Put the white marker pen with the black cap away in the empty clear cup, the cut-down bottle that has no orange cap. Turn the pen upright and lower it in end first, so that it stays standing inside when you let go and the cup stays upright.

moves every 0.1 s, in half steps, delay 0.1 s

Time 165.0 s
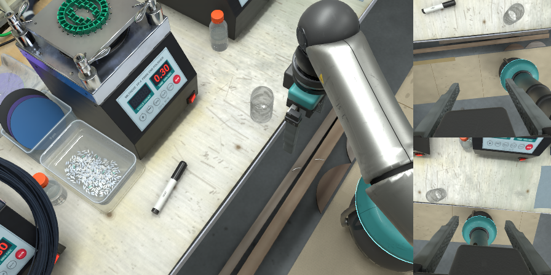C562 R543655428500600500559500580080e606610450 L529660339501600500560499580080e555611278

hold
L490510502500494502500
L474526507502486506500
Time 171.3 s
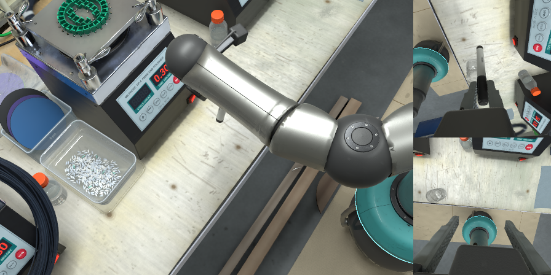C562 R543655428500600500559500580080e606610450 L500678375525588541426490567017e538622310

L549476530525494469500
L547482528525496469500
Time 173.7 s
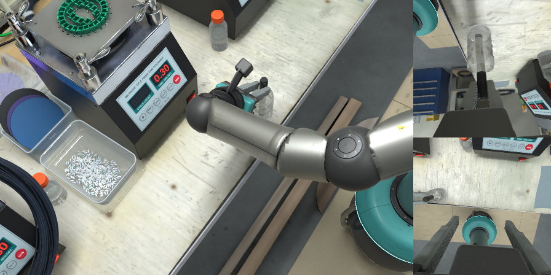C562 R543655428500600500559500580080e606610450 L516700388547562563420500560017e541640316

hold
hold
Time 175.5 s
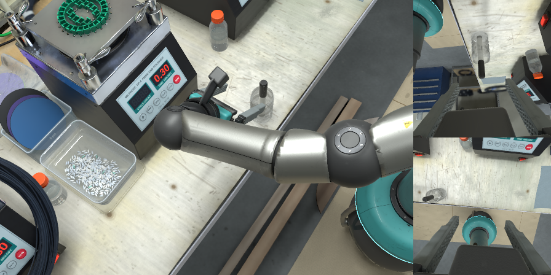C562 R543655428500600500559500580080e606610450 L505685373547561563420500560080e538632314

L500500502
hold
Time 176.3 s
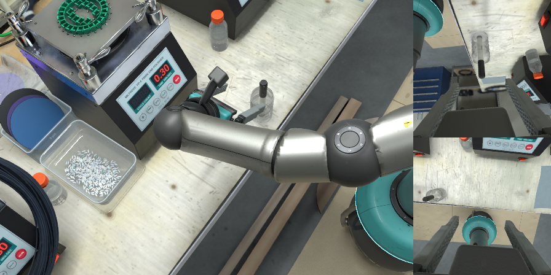C562 R543655428500600500559500580080e606610450 L505685374547561563420500560080e538632315

done
